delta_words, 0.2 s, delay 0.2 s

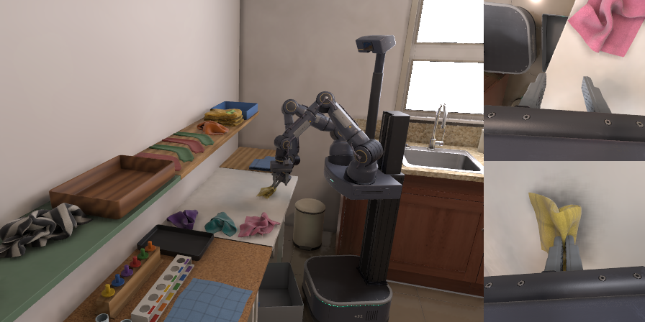R 209 880 2030, -48 87 14, 84 49 -24, 4. L 214 728 1737, 0 100 0, -100 0 -7, 51. Base. Camera 1670, 0 33 94, 100 -1 0

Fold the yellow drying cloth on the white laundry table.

R right 40 down 21 near 11 tipaway 0 open 2 L right 0 B500500500
